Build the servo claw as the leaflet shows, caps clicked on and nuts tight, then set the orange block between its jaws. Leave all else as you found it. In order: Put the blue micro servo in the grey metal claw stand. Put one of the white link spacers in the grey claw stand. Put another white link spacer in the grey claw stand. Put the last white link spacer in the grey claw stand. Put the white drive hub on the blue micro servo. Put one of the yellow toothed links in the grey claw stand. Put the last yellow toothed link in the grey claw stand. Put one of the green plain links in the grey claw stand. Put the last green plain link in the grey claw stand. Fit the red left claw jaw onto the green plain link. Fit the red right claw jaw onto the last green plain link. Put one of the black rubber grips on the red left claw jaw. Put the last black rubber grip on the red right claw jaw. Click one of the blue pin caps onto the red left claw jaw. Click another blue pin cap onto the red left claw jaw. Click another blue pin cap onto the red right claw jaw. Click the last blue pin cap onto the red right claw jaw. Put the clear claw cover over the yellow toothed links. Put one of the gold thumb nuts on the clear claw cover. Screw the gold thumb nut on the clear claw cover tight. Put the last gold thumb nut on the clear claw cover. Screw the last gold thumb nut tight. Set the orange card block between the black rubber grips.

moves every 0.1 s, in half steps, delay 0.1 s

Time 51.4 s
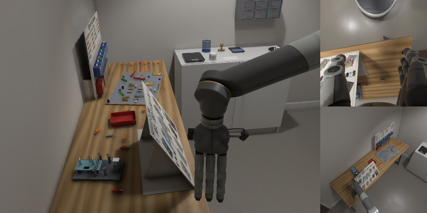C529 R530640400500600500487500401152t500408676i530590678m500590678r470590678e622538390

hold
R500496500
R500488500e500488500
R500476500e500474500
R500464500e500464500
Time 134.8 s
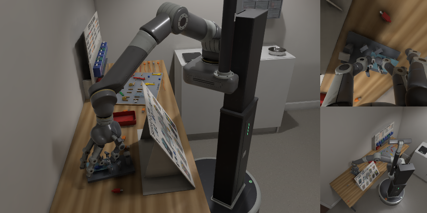C529 R441668449495600496420494441007t500483675i530595676m500513678r470595676e508547508

R501502501
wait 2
Rt500504498m500493497
Rt500499500m500499500
Rt500498500m500501500
Rt500497500m500503500
Rt500496500m500504500
hold
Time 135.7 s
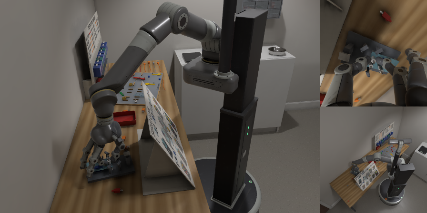C529 R442668450495600496419494441011t500481675i530595676m500515678r470595676e508547508

Rt500499500
hold
R500490500
R500474500
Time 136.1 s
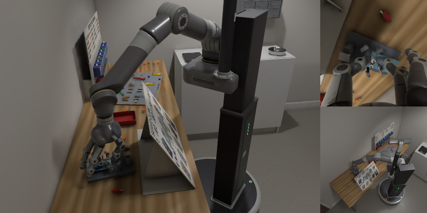C529 R442667450495600496419494441016t500479675i530595676m500518678r470595676e508546508

R500452503i500530480r500530481
R500432506
R502436528501502499500
R507468570504504496500
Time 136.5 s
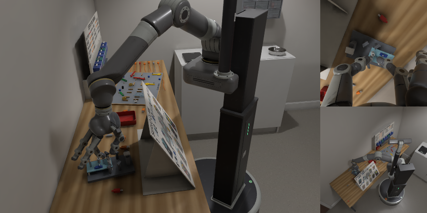C529 R442655452495600496419494442016t500479675i530622659m500518678r470623659e511538512

R509494598503504494500
R510506605503504494500e504454540
R511508607e504458537
R513510602501502499500
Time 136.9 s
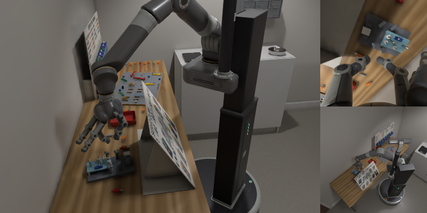C529 R443655472497600498417497444016t500479675i530625657m500518678r470624657e511530519

R511508607
R513508608501502499500
R513508605
R513508605500502500500
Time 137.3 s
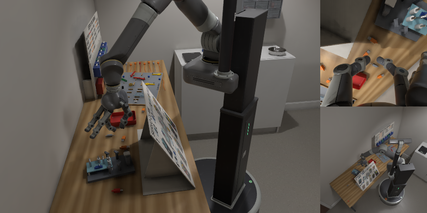C529 R446657498498600498417497445016t500479675i530625657m500518678r470624657e511519532

R513508605
R514508607501502501500
R514508607
R513508605500500500500
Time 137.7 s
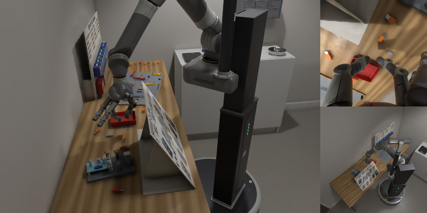C529 R449659519496600498416496446016t500479675i530625657m500518678r470624657e511515541

R511508607499500501500e497484549
R511508607
R513508605501502501500
R514508607501502501500
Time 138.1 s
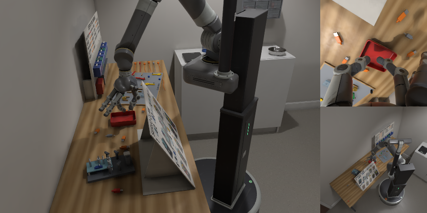C529 R451661543495600497416494446016t500479675i530625657m500518678r470624657e510511552

R514508607499502501500
R513508605
R513508605499500501500
R513508600
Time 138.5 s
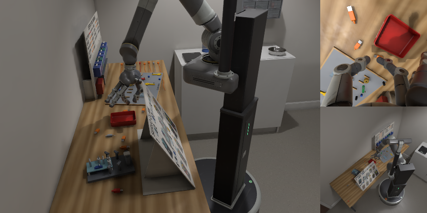C529 R454663566494600496416493447016t500479675i530625657m500518678r470624657e509509566

R512508590
R508506571501502501500
R505504550
R504502531
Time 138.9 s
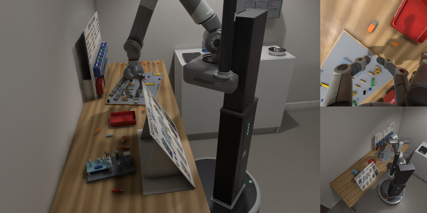C529 R456664584493600496416492447016t500479675i530625657m500518678r470624657e508509579

R503502519500500500500
R502500511
R501500507
hold
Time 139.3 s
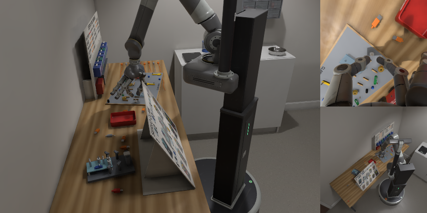C529 R457664588493600495416492447016t500479675i530625657m500518678r470624657e508509582

hold
hold
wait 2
R500512503
R500524503
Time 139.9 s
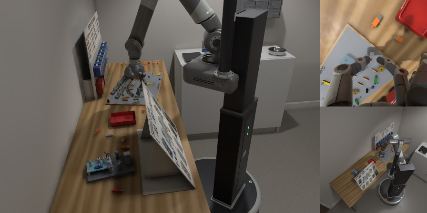C529 R457665588493600496416492447016t500479675i530625657m500518678r470625657e508509582

R499532501499500501500
R500532500
R500526500
R500516500
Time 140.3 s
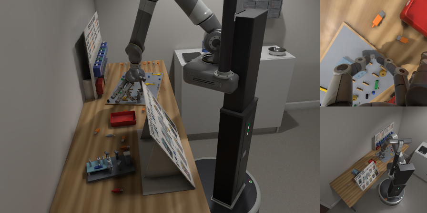C529 R457672589493600495416491447016t500479675i530625657m500518678r470624657e504513585

R500508500
hold
hold
Rt500503501m500495500
Rt500504501
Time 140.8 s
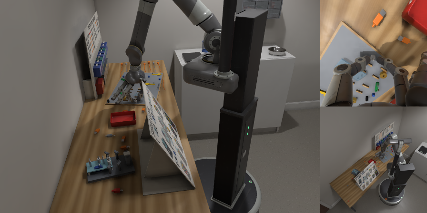C529 R457673589492600495416491447016t500479675i530625657m500518678r470625657e502514586

Rm500495500
Rt500505500m500494500
Rt500506500m500494500
Rt500506500m500494500
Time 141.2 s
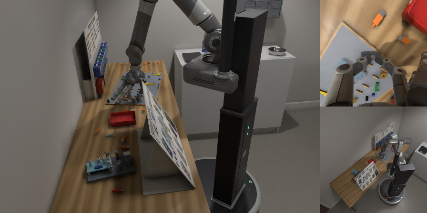C529 R457673589492600495416491447005t500484676i530625657m500512679r470625657e502514586

Rt500502499i500499501m500496498
Rt500504497i500495504m500492495r500498502
R500500500t500504497i500493506m500491495r500495504
R500494500t500508497i500492506m500489496r500493506
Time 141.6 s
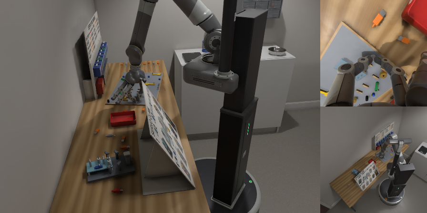C529 R457673589492600495416491447001t500485676i530623658m500510678r470624657e502514586

R500486500t500509497i500492506r500493506
R500478500t500510497i500492506m500488496r500492506
R500472500i500492505m500487495r500493505
R501472501t500510496i500492505m500485493r500494504
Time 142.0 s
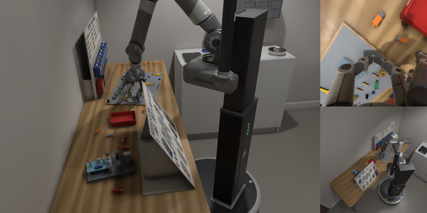C529 R457669589492600495416491447000t500487676i530613666m500510678r470614666e505511585

R501474501i500492505m500484493r500493505
R500484500i500492505r500492505e511492485
Ri500492505e502498487
Ri500492504r500497502
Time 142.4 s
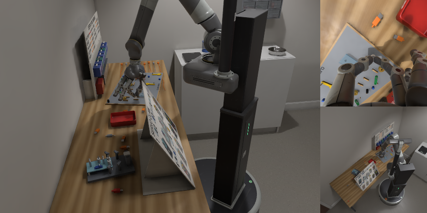C529 R457665589492600495416491447000t500487676i530604672m500509678r470607671e508509583

Rr500497502
R501500499
R498498483500504500500i500497501r500499500
R493496466500508500500
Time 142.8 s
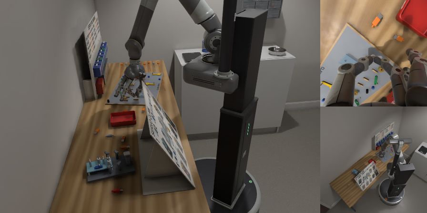C529 R457665588492600495416491447000t500487676i530596675m500509678r470603674e508509582

R491494443500512500500
R488492424500518500500r500497501
R484490409501522499500
R483490399501522499500r500495502
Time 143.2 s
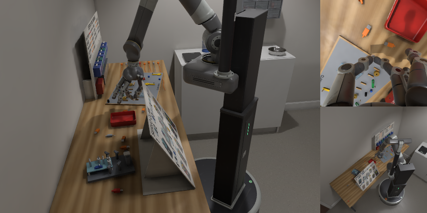C529 R455664577492600496411491455000t500487676i530594676m500509678r470602673e508509574

R484492395501522501500r500495502
R483492396500524503500
R482490395500524500500
R483490396500522500500
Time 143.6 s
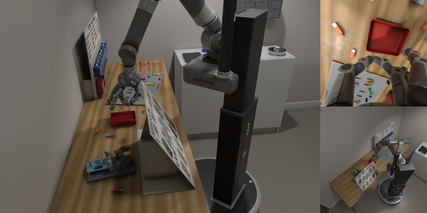C529 R451662554491600498404491472000t500487676i530594676m500509678r470596676e510510556

R484490395500522500500
R484490395500524500500
R482490395499526501500
R483492396499524501500
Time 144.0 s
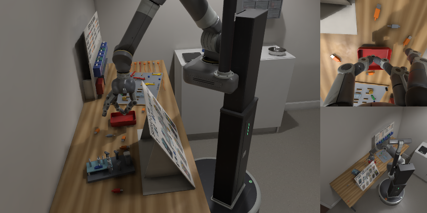C529 R447659528491600500401491493000t500487676i530594676m500509678r470595676e515514536

R482490397500522500500e517530433
R483490396500522500500e517534433
R483490396499524501500e514534438
R483490396499524501500
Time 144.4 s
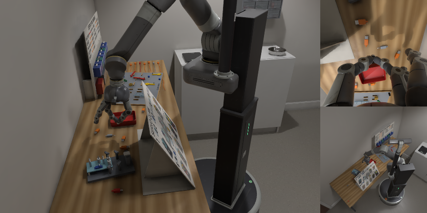C529 R443657504492600502401491511000t500487676i530594676m500509678r470595676e518522522

R483490396500524500500
R483492396500524500500
R480492396499524501500
R483490396499522501500
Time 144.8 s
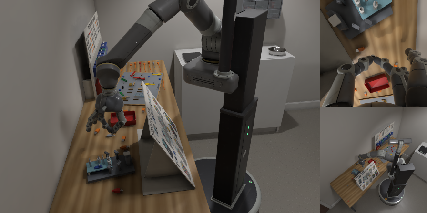C529 R440655484492600503404492528000t500487676i530594676m500509678r470595676e519529513

R482490397499522501500
R483492396499524501500
R483498402499522501500
R484506412499520501500
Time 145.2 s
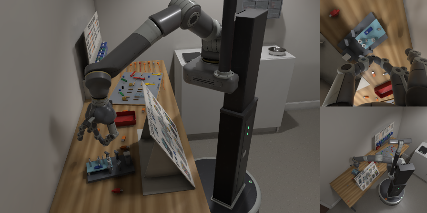C529 R435653458493600505412491547000t500487676i530594676m500509678r470595676e517547501

R488522437497514500500
R494536464497506500500
R498534486499502501500
R499522496
